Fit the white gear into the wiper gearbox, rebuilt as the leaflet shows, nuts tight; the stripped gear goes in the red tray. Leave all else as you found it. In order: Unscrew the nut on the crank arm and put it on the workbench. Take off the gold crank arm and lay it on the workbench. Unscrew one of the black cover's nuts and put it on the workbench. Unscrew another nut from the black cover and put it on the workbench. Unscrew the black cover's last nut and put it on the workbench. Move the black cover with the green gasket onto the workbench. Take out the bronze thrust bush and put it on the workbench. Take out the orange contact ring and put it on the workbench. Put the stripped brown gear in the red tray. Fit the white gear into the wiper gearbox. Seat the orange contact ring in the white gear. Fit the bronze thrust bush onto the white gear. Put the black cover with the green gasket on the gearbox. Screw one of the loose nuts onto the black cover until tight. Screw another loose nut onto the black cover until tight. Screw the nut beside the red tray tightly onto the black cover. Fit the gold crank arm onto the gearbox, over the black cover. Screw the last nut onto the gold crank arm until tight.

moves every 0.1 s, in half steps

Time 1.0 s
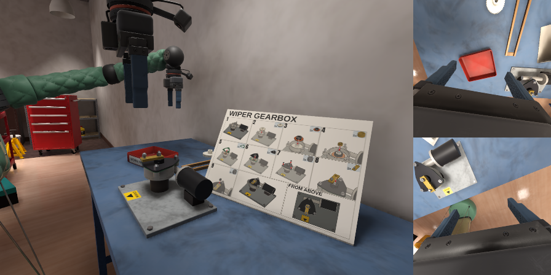C512 R471507335500600500546500411110e405487233 L462518480500600500546500411110e357478550

R496496501500500500460 L496498501
R496496505500526500460 L491498514
R495496513500564500460 L482496534
R495496526500588500460e513470517 L468496561
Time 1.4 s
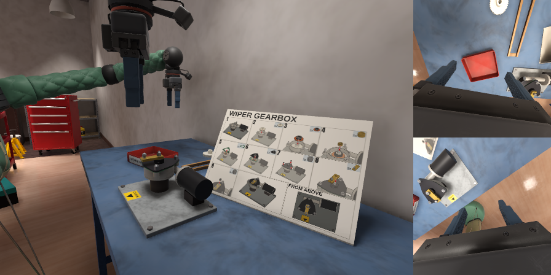C512 R471507337500600500516500401070e406486234 L460518485500600500546500411110e355478552

R493496538500596500460e514456522 L459496581
R492494548500598500463e517446529 L455496592
R491496556500596500500e522444535 L452498593
R491498561500596500500e524442540 L452498593
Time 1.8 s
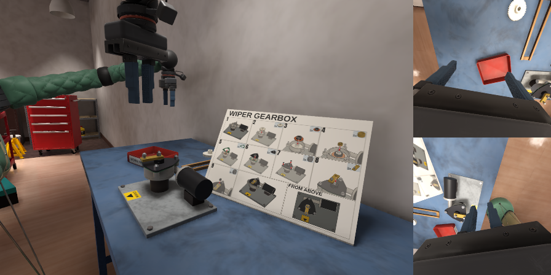C512 R469507348500600500446500416025e409476238 L451518505500600500546500411110e341481562

R491498562500598500500e525438545 L454498594
R491498561501594498500e523436548 L455496590
R490500558501590498500e523442548 L455496586
R491512556500586500500e533468545 L456496582
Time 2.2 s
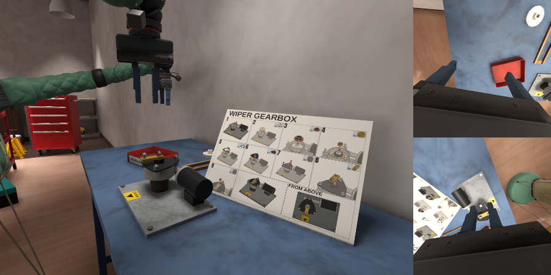C512 R468507361500600500404500472025e412464247 L441518524500600500546500411110e327483570

R491532554500582500500e537482545 L459498579
R493550550501578498500e532478543 L467498571
R493564557501586498500e533468552 L470498561
R491576561503592499500e536464561 L472496549
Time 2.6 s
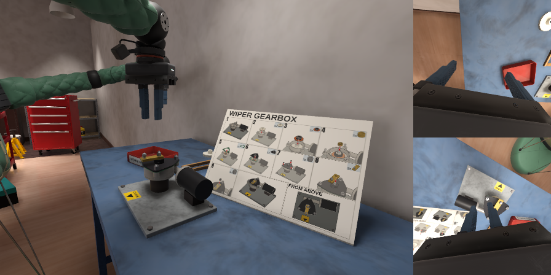C512 R467520373500600499406500533025e418459255 L435518539500600500546500411110e316485575

R491584562502596501500e539464569 L483498530
R490584564500598500500e542462579 L492496510
R491572562501596498500e540462584 L497498501
R492558559501596498500
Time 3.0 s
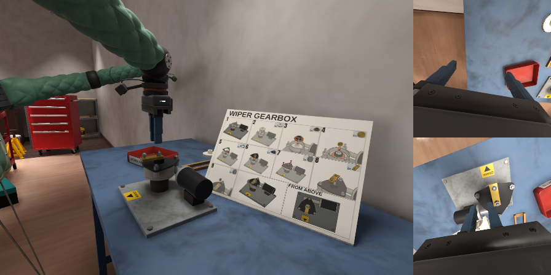C512 R466536386500600499445500583025e425451269 L434518541500600500546500411110e314485576

R492532552501594498500e545508558
R491510543501594498500e553558529
R493500532503596499500e554586510
R497498520502594501500e545580510
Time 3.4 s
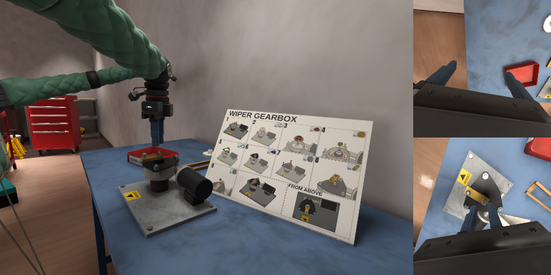C512 R465541396500600500513500599025e434460275 L433518542500600500546500411110e313485576

R499498510500564500500e528548510
R497496503500526500500
hold
hold
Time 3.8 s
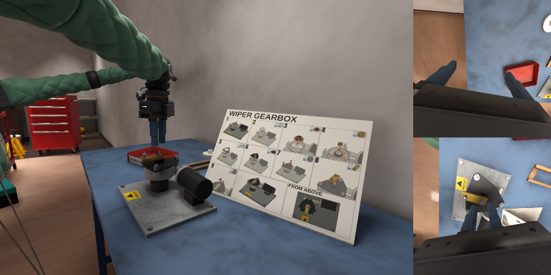C512 R465540397500600500540500591025e436466275 L433518541500600500546500411110e313485576

hold
hold
hold
R498496499 L496496499
hold
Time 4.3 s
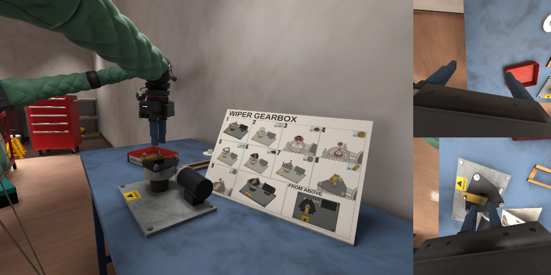C512 R465540397500600500540500592025e436466275 L433518541500600500546500411110e313485576

hold
R496496499
hold
R498502499
R497518501
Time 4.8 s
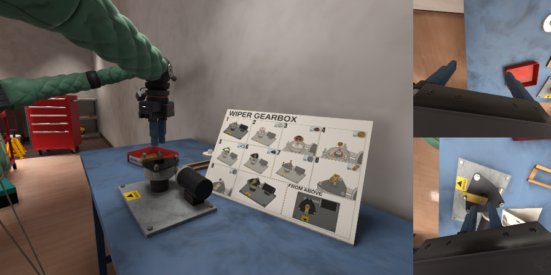C512 R465541397500600500540500592025e436466275 L433518541500600500546500411110e313485576

R497530501
R500530500
R498526499
R496520499
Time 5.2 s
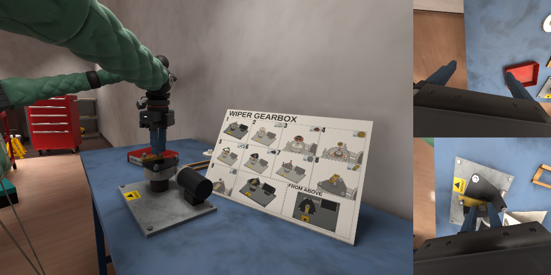C512 R465548397500600500540500592025e438468275 L433518541500600500546500411110e313485576

R498510499
R498502499
hold
R498498499500500500475
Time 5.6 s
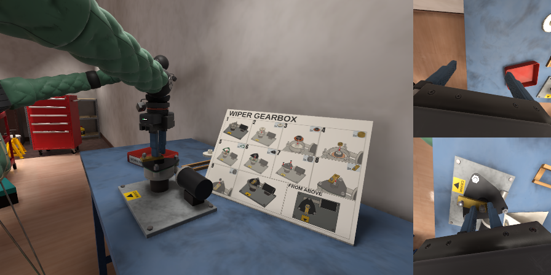C512 R465549397500600500540500592025e438469275 L433518541500600500546500411110e313485576

hold
hold
hold
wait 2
R498496499500456500500e509504512
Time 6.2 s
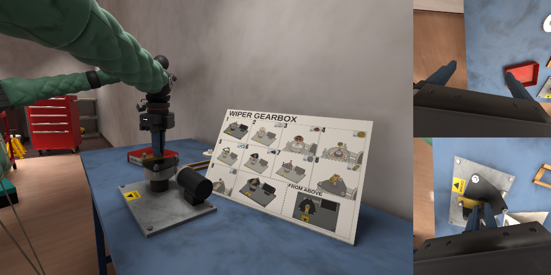C512 R465549397500600500536500593012e438469275 L433518541500600500546500411110e313485576

R498496499500412500500
R498496499500398500500e512514508
R498496499500398500500
R498496499500398500500e510514508
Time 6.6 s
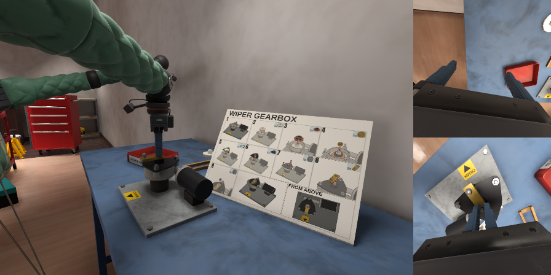C512 R465549397500600500462500593012e439472275 L433518541500600500546500411110e313485576

R498496499500396500500
R498496499500396500500e510514508
R498496499500396500500
R498496499500396500500e509512510
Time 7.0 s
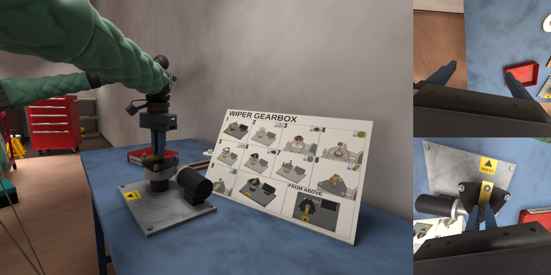C512 R465549397500600500408501539012e440475274 L433518541500600500546500411110e313485576

R498496499502396501500
R497496501500396500500e509510510
R497496501500398500500
R497496501500396500500e511512510
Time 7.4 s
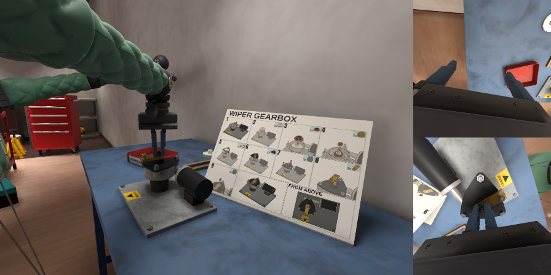C512 R465549397500600500407500462012e440478274 L433518541500600500546500411110e313485576

R496496501500396500500
R496496501500396500500e509508512
R496496501499398502500
R496496501499396502500
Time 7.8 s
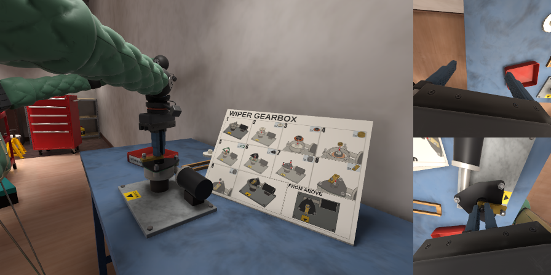C512 R465549397500600500460500408012e441480273 L433518541500600500546500411110e313485576

R496496501500398500500e509512510
R496496501500396500500
R496496501499396502500e509510510
R496496501499398502500
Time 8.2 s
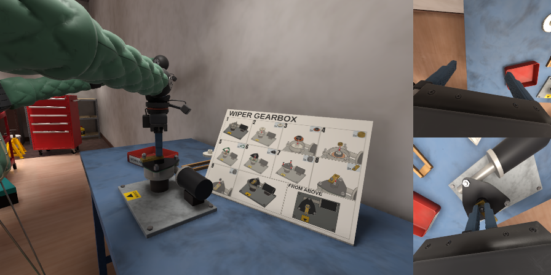C512 R465549397501600500527500404012e441482273 L433518541500600500546500411110e313485576

R496496501499396502500e509510510
R496496499500398500500
R496496499500402500510e508504513
R496496499500438500500
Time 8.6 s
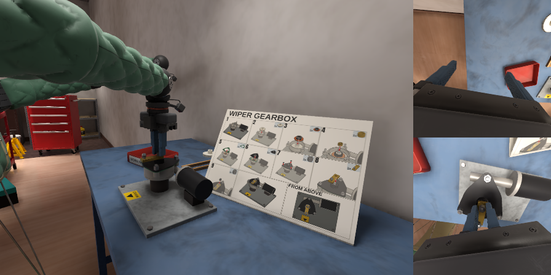C512 R465549397500600500586500449018e441484273 L433518541500600500546500411110e313485576

hold
hold
R500498500500508500500
R497498501500544500500
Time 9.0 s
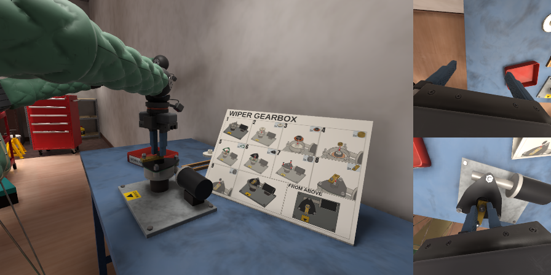C512 R465549397500600500590500456022e441484272 L433518541500600500546500411110e313485576

R497498501500584500500
R498496499500604500500e505490515
R498496499500608500500
R496496499500606500500e505492515
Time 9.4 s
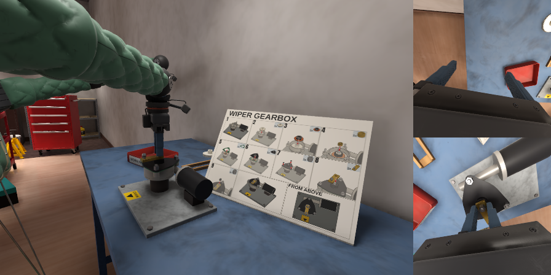C512 R465549397500600500540500408022e441482273 L433518541500600500546500411110e313485576

R496498499500608500500
R498496499500608500500e505486517
R498496499500606500500
R497496501500606500500
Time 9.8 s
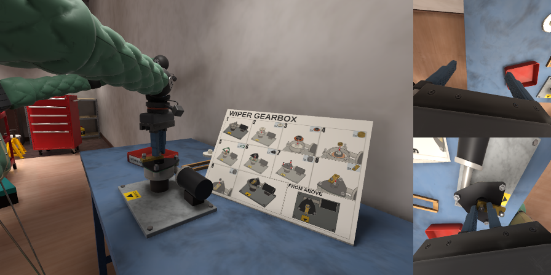C512 R465549397500600500452500412022e441480273 L433518541500600500546500411110e313485576

R497498501500606500500e505490515
R498496499501606498500
R498496499501606498500e504486514
R498498499500608500500
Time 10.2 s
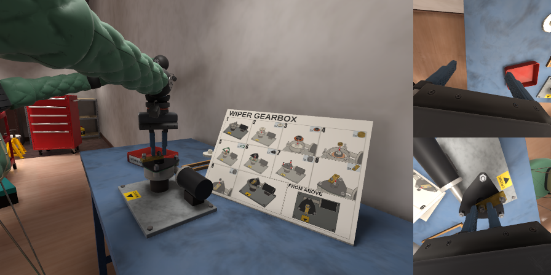C512 R465549397500600500404500474022e440478273 L433518541500600500546500411110e313485576

R497496501500608500500
R496498499500606500500e505488517
R498498499500606500500
R498496499500608500500e503482516
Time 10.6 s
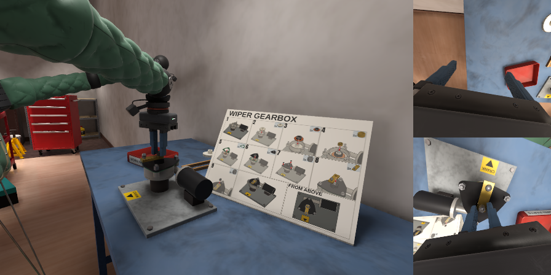C512 R465549397500600500414500551022e440475274 L433518541500600500546500411110e313485576

R498496499500606500500
R497496501501608498500
R498498499500606500500e505486517
R498496499500606500500
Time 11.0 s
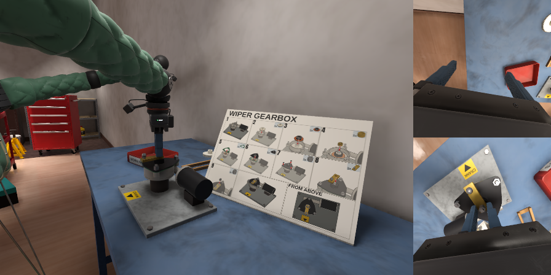C512 R465549397500600500467500595022e439472274 L433518541500600500546500411110e313485576

R498494499498608499500
R496498499498606499500e504484518
R497498501500608500500
R497496501500606500500e504482518
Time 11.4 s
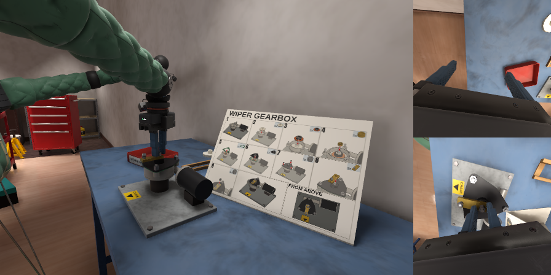C512 R465549397500600500555500584022e438469275 L433518541500600500546500411110e313485576

R498496499500598500500
R498496499500564500500
hold
hold
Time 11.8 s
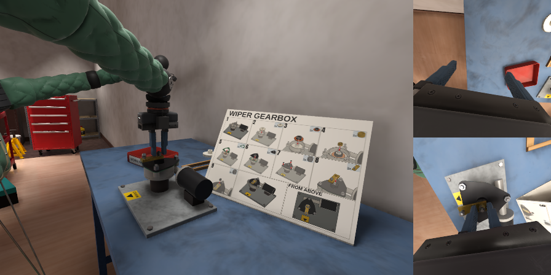C512 R465549397500600500582500557022e438467276 L433518541500600500546500411110e313485576

R498496499500500500486
hold
hold
hold
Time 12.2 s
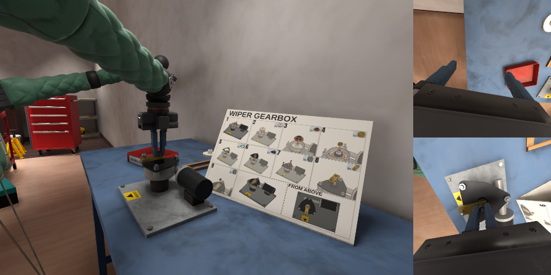C512 R465549397500600500582500557012e438467276 L433518541500600500546500411110e313485576

hold
R496498499501500498495
hold
hold
R496498499500454500500e509504516
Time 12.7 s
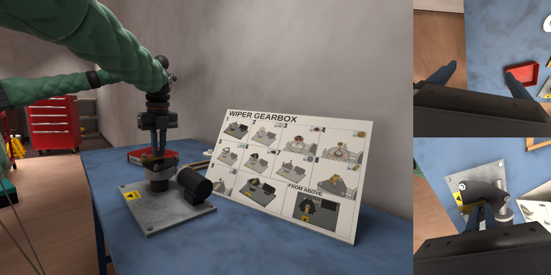C512 R465549397500600500582500557012e438467276 L433518541500600500546500411110e313485576

R498498499500410500500
R498498499500394500500
R498498499500394500500e513516511
R498498499500392500500
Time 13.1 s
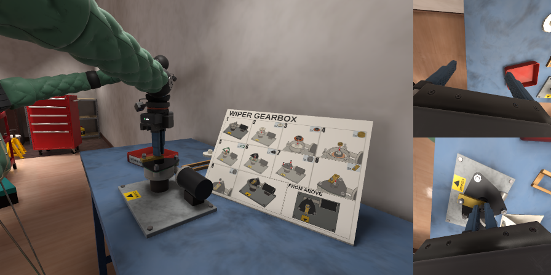C512 R465549397500600500533500594012e438470275 L433518541500600500546500411110e313485576

R498498499500392500500e511514510
R498498499500394500500
R498498499500392500500e511516510
R498498499500392500500 L498496499
